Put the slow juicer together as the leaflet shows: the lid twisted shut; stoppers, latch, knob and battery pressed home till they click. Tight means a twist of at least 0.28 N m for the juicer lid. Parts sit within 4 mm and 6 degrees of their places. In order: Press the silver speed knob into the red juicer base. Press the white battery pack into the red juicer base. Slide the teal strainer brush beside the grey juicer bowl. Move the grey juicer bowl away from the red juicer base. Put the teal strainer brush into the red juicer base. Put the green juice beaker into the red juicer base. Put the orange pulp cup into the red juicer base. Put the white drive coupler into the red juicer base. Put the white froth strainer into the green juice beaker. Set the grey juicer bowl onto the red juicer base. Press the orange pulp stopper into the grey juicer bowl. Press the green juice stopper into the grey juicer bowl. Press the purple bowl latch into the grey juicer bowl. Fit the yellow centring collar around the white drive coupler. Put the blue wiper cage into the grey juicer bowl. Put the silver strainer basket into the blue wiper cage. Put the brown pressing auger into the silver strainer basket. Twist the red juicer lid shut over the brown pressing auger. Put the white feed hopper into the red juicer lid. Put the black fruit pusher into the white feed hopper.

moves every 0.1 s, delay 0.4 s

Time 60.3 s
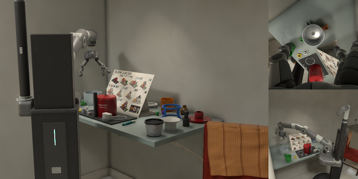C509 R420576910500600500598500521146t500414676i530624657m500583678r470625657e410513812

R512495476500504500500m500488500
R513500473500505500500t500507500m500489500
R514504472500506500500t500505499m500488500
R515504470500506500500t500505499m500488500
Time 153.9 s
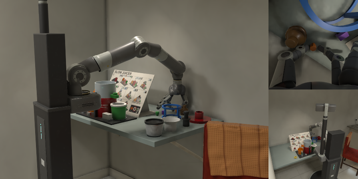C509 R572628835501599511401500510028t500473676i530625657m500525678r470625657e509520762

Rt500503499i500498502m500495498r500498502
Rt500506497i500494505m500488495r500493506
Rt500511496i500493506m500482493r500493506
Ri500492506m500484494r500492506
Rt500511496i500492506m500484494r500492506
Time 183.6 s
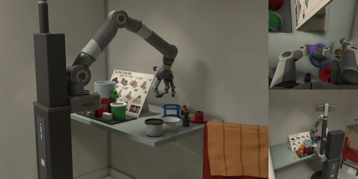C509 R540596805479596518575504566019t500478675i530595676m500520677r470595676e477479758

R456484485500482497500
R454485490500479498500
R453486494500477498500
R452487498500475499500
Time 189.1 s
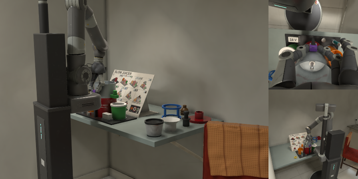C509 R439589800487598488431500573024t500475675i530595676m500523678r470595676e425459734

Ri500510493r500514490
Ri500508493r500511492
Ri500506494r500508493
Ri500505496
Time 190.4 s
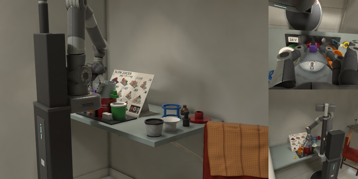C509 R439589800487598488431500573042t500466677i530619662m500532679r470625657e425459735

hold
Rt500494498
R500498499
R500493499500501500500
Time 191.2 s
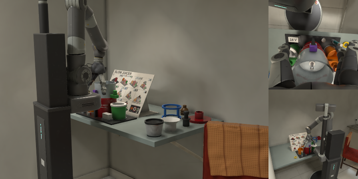C509 R439589800487598488431500573152t500408676i530619662m500590678r470625657e425459734

R482502504501515498500t500511500m500489500
R481503504501516498500t500510499m500490499
R481504505501517498500t500508499m500490499
R482505507502517498500t500507499m500490499
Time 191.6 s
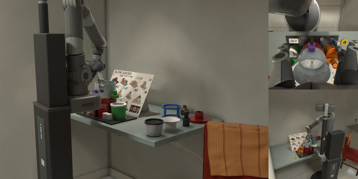C509 R436585800488599490439500579152t500409676i530619662m500588679r470625657e422459730

R481506510502516498500t500506500m500489500
R482507512501515498500t500507500m500488500
R486507512500513499500t500508500m500488500
R492505507500507500500t500508500m500488500
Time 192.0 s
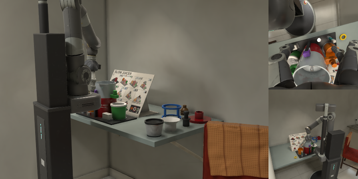C509 R428586802489599494460501592127t500423676i530619662m500573678r470625657e419459728

R498501502501502500500t500509500m500488500
Rt500509500m500488496
Rt500509500m500488490
Rt500509500m500493493
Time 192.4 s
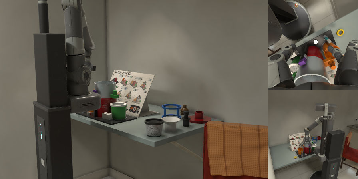C509 R420589807492600498483501598106t500430676i530619662m500559678r470625657e421459731

Rt500510500m500495493
Rt500510500m500497495
Rt500511493m500498495
Rt500512488
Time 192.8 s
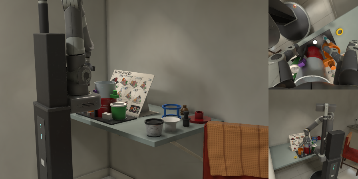C509 R420590807492600499485500599080t500439676i530619662m500543674r470625657e421459731

Rt500509494m500496498
R500501500t500498502m500501500
R497504507500504500500t500501498m500501500
R492509517500509499500t500506496i500505496m500494498r500499501
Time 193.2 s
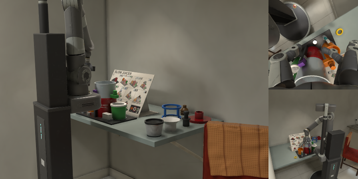C509 R420590807492600499484500599063t500451675i530619662m500537666r470625657e421459731

R488514527500514498500t500500498i500506495m500501500r500499500
R486518534500518498500t500500496
R484520538500521498500r500501499e519510547
R483521541500522498500r500503497
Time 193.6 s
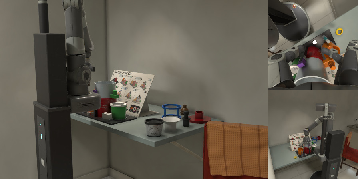C509 R419590808492600499487500599057t500457670i530619662m500537664r470625657e422459733

R481522542501523497500r500503497
R481523544501524497500r500505496
R482525542500523498500
R485531536500519498500r500505496
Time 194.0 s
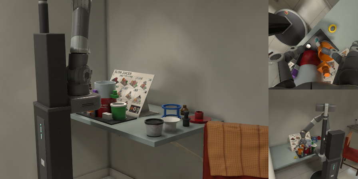C509 R413598823494600500514501599053t500460664i530624658m500537664r470620661e431462751

R489534527501514498500
R494530514501508499500
R498520504
R501509501
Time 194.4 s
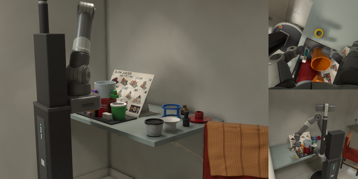C509 R405608841498600499547501588054t500460663i530625657m500538664r470622659e431471775

hold
hold
R500500499
hold
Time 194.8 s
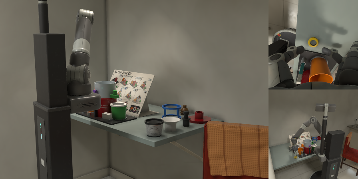C509 R402621849500600499559501581054t500460663i530625657m500538664r470625657e428479788

R500504500
R500513500500501500500
R500522499
R500525499
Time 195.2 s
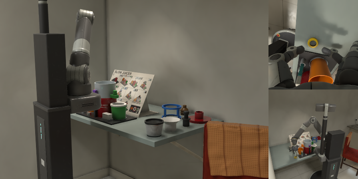C509 R402622849500600500559500581054t500460663i530625657m500538664r470625657e428480788

R500523500
R500517500
R500511500
R501506500t500501499m500497496
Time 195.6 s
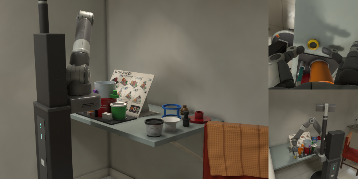C509 R402627849500600500560500580054t500460663i530625657m500538664r470625657e427482791

Rt500511496m500489496
Rt500512497m500487497
Rm500489499
Rt500496503m500498499
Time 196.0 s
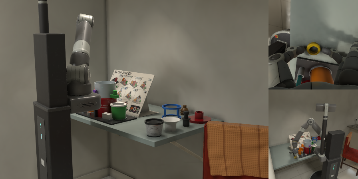C509 R401634849500600499559501580054t500460662i530625657m500538664r470625657e427486795

R501502500t500499501i500497502m500492496r500497503
Rt500505499i500494506m500486493r500493506
Rt500508499i500493506m500484493r500493506
Rt500509498i500492506m500482494r500492506
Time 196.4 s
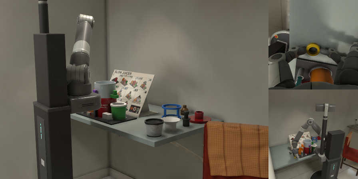C509 R401635849500600500559501580039t500467659i530625657m500530661r470625657e427486796

Rt500511495i500492506r500492506
Ri500492506r500492506
Ri500492506r500492506
hold
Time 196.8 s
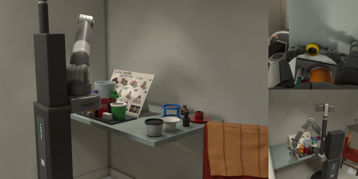C509 R402635849500600500559500580039t500466659i530620661m500528659r470620661e427486796

R499501498499500501500t500511495i500492505r500492505
R499493498
R500481497i500492505r500492505
R504466497i500492505r500492505
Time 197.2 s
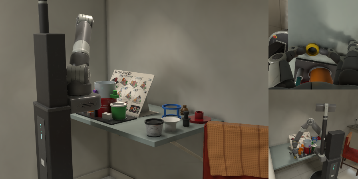C509 R402635849501600501559499580038t500466659i530615665m500527660r470616665e426486795

R509455495i500492505r500492505
R513451491i500492504r500492505
R518452488
R522453486
